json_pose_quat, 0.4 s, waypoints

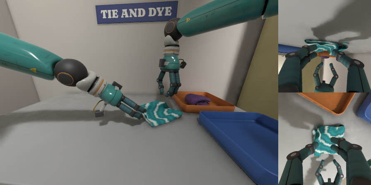R 592 -65 93, -2 5 -100, -86 -50 -1, 31, tips 0 -25 145, 12 23 147, -12 24 146. L 512 46 44, 36 -71 -61, 87 48 -4, 40, tips 0 29 146, 12 -28 147, -12 -28 146. Base. Head 6 17. Camera 195 10 208, 95 10 -29, 10 -99 0
{"right": {"position": [0.592, -0.065, 0.093], "rotation": [0.019, -0.867, 0.497, 0.023], "gripper": 0.031, "thumb": [0.000, -0.025, 0.145], "index": [0.012, 0.023, 0.147], "middle": [-0.012, 0.024, 0.146]}, "left": {"position": [0.512, 0.046, 0.044], "rotation": [0.374, 0.448, 0.776, -0.240], "gripper": 0.040, "thumb": [0.000, 0.029, 0.146], "index": [0.012, -0.028, 0.147], "middle": [-0.012, -0.028, 0.146]}, "base": [0.000, 0.000, 0.000], "head": [0.102, 0.298]}

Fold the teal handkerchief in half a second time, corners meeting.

{"right": {"position": [0.595, -0.065, 0.086], "rotation": [0.018, -0.863, 0.505, 0.023], "gripper": 0.042, "thumb": [0.000, -0.030, 0.145], "index": [0.012, 0.029, 0.146], "middle": [-0.012, 0.028, 0.146]}, "left": {"position": [0.531, 0.044, 0.060], "rotation": [0.286, 0.466, 0.819, -0.176], "gripper": 0.042, "thumb": [0.000, 0.030, 0.146], "index": [0.012, -0.029, 0.147], "middle": [-0.012, -0.029, 0.146]}}
